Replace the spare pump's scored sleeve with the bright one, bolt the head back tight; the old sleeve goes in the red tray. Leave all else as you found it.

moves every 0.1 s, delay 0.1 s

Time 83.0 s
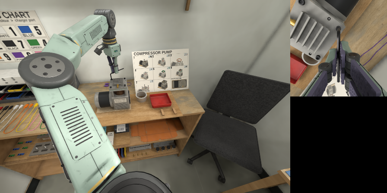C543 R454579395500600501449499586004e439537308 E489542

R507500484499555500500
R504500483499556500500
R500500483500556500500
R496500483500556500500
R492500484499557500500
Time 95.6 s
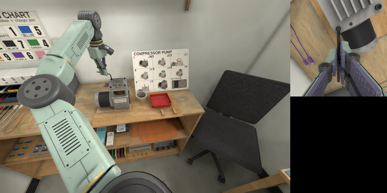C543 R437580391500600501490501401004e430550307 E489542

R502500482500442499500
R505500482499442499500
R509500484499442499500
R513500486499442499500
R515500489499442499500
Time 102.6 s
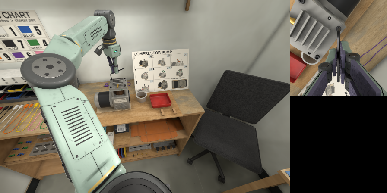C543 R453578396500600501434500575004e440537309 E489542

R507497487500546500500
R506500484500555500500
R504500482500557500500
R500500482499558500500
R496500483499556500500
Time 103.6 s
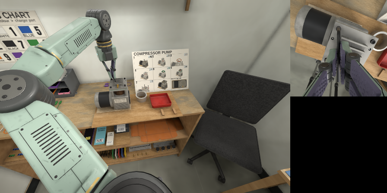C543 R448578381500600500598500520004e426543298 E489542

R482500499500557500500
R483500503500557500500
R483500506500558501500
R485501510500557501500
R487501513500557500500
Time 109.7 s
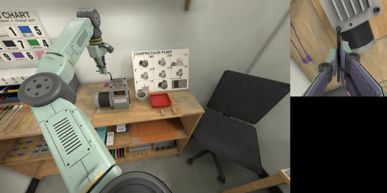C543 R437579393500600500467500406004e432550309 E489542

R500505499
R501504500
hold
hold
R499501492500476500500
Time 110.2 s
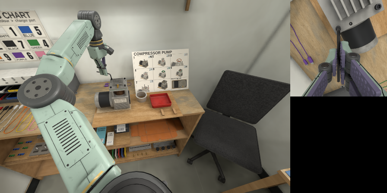C543 R437580393500600500471500404004e431550309 E489542

R499500484500451500500
R502500481500442500500
R506500482499440499500
R510500484499440499500
R513500486499440499500
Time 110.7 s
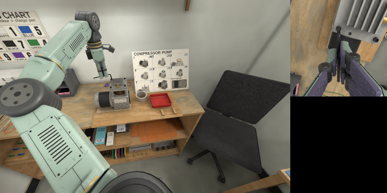C543 R440580384499600500571501430004e425548300 E489542

R516500490499441499500e497496493
R518500493500441499500
R520500497500440499500
R518500501500445499500
R511497501500468500500
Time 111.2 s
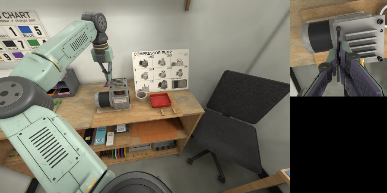C543 R448580381500600500598500518004e425544298 E489542

R502493500500495500500
R493492496500524499500
R487494494500544499500
R484496495500552500500
R485496498500555500500
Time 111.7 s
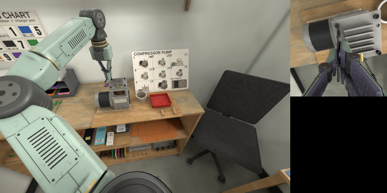C543 R445577379500600500597500474004e424545297 E489542

R487495501500555500500
R489496503500555500500
R493498502500554500500e502496500
R497499501501554500500e501496498
R501499500501554501500
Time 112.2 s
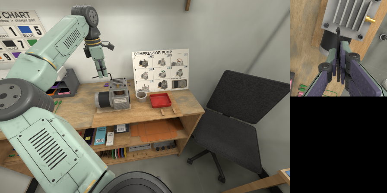C543 R440575380501600500529500404004e424546297 E489542

R504500500500555501500
R508500501500554500500e502497501
R511500501500554500500e502496501
R513501503500554500500e503500505
R514503505500555500500
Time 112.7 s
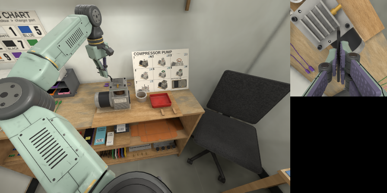C543 R445576381500600500427500431004e425547299 E489542

R515503505500554500500e505501507
R516503503500552500500e505496504
R511502499500531500500
R505502496500511500500
hold
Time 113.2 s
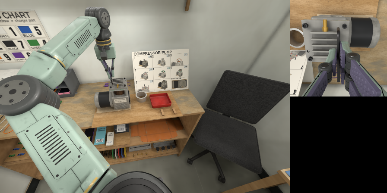C543 R451577381500600500401500485004e426546300 E489542

hold
hold
R494505500500498500500
R488510499500497500500
R490509499
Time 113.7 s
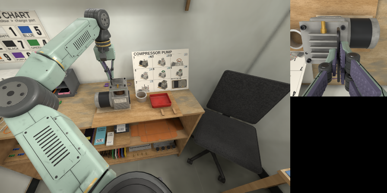C543 R448579381500600500402500482004e425548299 E489542

R497505499
R500504500
R500505500
R500504500
hold
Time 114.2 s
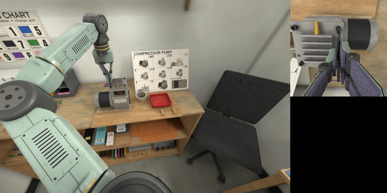C543 R447581381500600500402500482004e424549299 E489542

hold
R493501497500475500500
R486500493500451500500
R485500489500443500500
R487500486499441500500
R491500483499441500500
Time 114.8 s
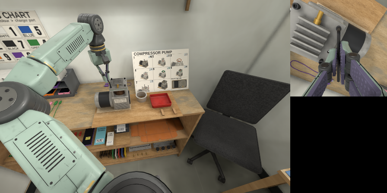C543 R442581377500600501443500418004e421546292 E489542

R494500482499441500500
R499500481499442500500e497483478
R502500481500441500500
R507500483499442499500
R510500484499443499500e499492487
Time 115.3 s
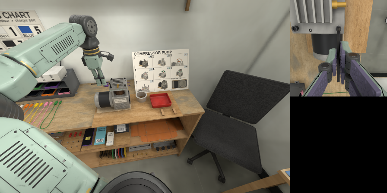C543 R441581367500600501547501412004e419537281 E489542

R513500488499445499500e500494491
R515500490500445499500e499498495
R517500494500445499500e501496498
R518500497500444499500e501500502
R518500501500443499500e500506508
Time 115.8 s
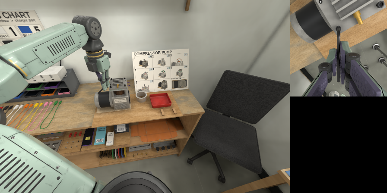C543 R448581362499600500599501484004e420535278 E489542

R518500504500444499500e502505512
R517500508500443499500e501509514
R515500511500443500500e502510517
R512500515500442500500e505509520
R509500517501442500500e507503516
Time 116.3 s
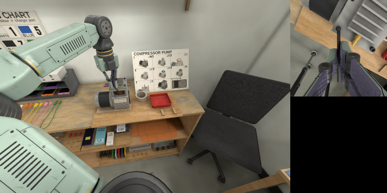C543 R457581366500600499554501584004e421539287 E489542

R505500518501441500500e509498513
R501500519501442500500e508500513
R497500518501442500500e508498511
R493501518501441500500
R494498512501457500500
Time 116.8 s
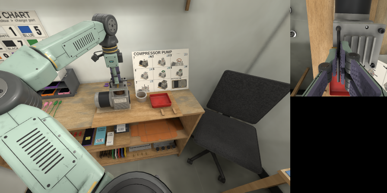C543 R457581376501600499451501587004e426537293 E489542

R497495505501484501500
R502494496501515501500
R506495488501540501500
R506499484500553500500
R503500482499558500500
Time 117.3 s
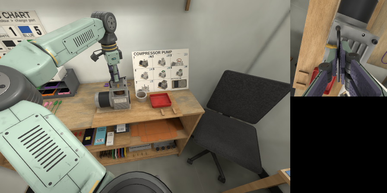C543 R458579374500600501472499596004e425538292 E489542

R499500482499557500500
R495500482500557500500
R491500483500556500500
R488501486500558500500
R486501489499557501500e492510493
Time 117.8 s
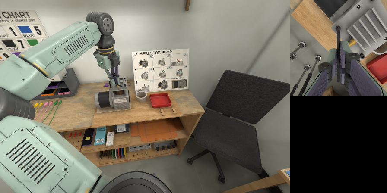C543 R456579365500600501570499571004e418546287 E489542

R484500492499556501500e495501490
R483499496500557500500e495504493
R482500500500556500500e497501495
R482501504500558500500e498502498
R483500507500557501500e500501501
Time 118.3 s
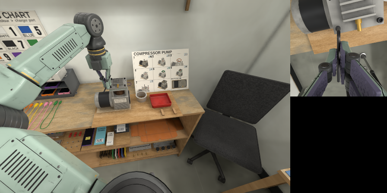C543 R446579363501600500593500464004e415548283 E489542

R485500510500557501500e502500504
R488500513500558501500e505496507
R491500516500559500500e507495511
R494500518500557500500e507500514
R499500518501556500500e507503516
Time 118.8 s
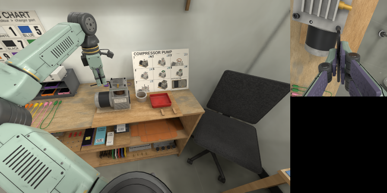C543 R440579369500600499524499403004e418547288 E489542

R502500518501557500500e509498514
R503500513501542501500e507496510
R502499506500521501500
R500500501500505500500
hold
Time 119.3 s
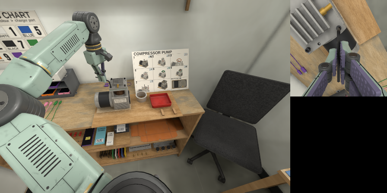C543 R441579376500600500455500411004e421547293 E489542

hold
hold
R500502500
R500504500
R500506500
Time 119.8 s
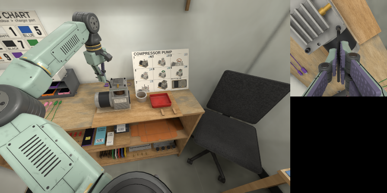C543 R441580376500600500455500411004e420548293 E489542

R500505500
hold
hold
R498501492500476500500
R497500485500452500500
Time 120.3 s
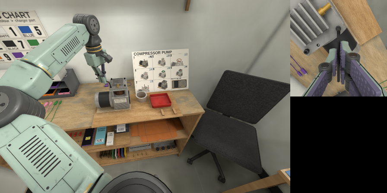C543 R440581373500600500478500403004e419548291 E489542

R499500481500443500500
R503500481499443500500
R507500483499443499500
R511500484499442499500
R514500488499444500500e506478486
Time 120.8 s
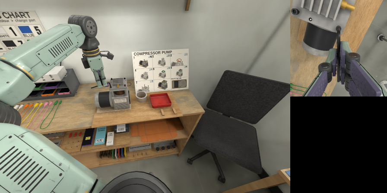C543 R442581365500600500567500426004e418540280 E489542

R516500491499444500500e505484490
R517500494499444499500e503493497
R517500498500445499500e500502503
R518500502500444500500e499509509
R518500505500443500500e502504511
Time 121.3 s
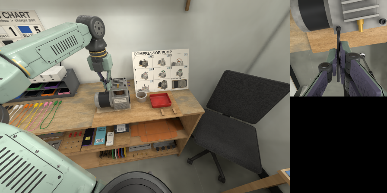C543 R451581362499600500598501520004e419537280 E489542

R517500509500442499500e504503513
R515500512500441499500e504508518
R511500515501442500500e506504516
R508500517501443500500e507504516
R504500518501442500500e508500514
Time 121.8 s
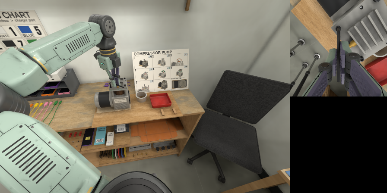C543 R459581370500600499520501598004e422538289 E489542

R500500519501441500500e507502514
R496500518501441500500e507500512
R493500517501443500500e508496509
R494498511501463500500e506494504
R498494503501490501500
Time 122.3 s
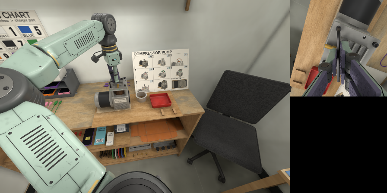C543 R457581377501600500439501579004e426538294 E489542

R503494494501521501500
R507497487500544500500
R506500483500554500500
R502500482500556500500
R498500482500557500500
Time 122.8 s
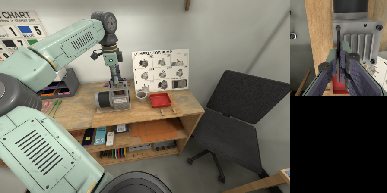C543 R459579371500600501508499600004e422541291 E489542

R494500483499557500500
R491500484499557501500
R488500486500558501500e490512491
R485500490500557500500e493502488
R483500492499558500500e494503490
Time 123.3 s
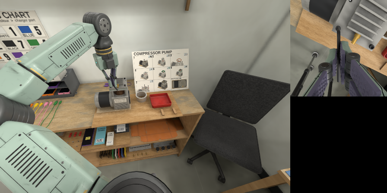C543 R453579363500600501591500541004e417547285 E489542

R482500496500556500500e495503493
R481501500500557500500e496504495
R483500505500556500500e499503500
R484500508500556501500e502498502
R486500511500557501500e504493503
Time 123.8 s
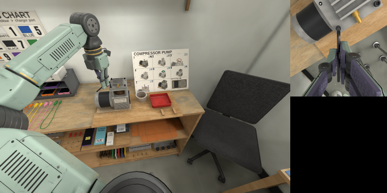C543 R444579364500600500581500441004e415548284 E489542

R488500514500557500500e505494506
R491500517501558500500
R495500518501557500500e507500513
R500500518501557501500e509497514
R503499517501556501500e508502516
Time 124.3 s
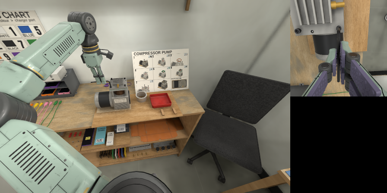C543 R440579373500600500478500402004e419547290 E489542

R502501511500538500500e505504512
R501503505500516500500
R500505501
R500505500
R500504500500500500500
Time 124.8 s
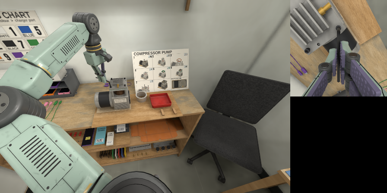C543 R441581376500600500455500411004e420549293 E489542

hold
hold
R498501492500476500500
R497500485500452500500
R499500481500443500500
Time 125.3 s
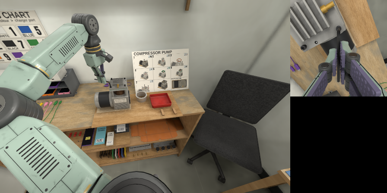C543 R440581373500600501487501401004e418547289 E489542

R503500481499442500500
R507500482499442500500
R511500485499442499500
R514500487499442499500
R516500491499443499500
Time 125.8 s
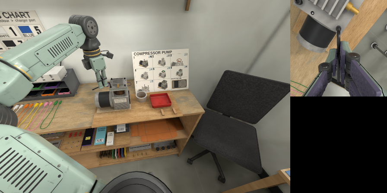C543 R445581363500600500587500450004e418539279 E489542

R518500495499444500500e505489497
R518500498500444500500e503495500
R518500502500444499500e502501506
R518500506500443499500e500510513
R517500510500441500500e500514518
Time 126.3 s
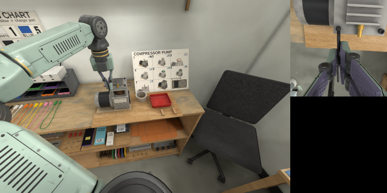C543 R455581363500600499585501552004e420537282 E489542

R514501512500442500500e505505515
R511501515501443500500e507502515
R508500517501442500500e508500514
R503500519501441500500e507503516
R500500519500443500500e509499514
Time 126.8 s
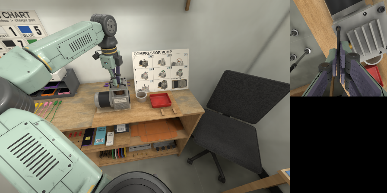C543 R459581371500600499505501600004e423539291 E489542

R495500518500443500500e510492508
R493500516501444501500e510489504
R495497509501467501500
R499494502501494501500
R503494493501523500500
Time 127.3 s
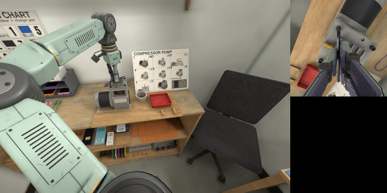C543 R457579377500600500440500580004e428535294 E489542

R506497486500545500500
R505500483500554500500
R502501482500557500500
R497500482500558500500
R494500483499558500500e488512490
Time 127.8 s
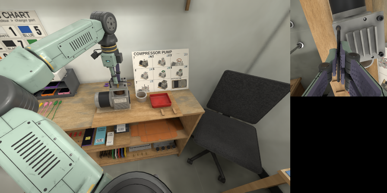C543 R458579368500600501541499591004e422541289 E489542

R491500484499558500500
R488500487499556500500
R485500490500557500500e490513492
R483500493500558500500e493505489
R482500497500557500500e495506494
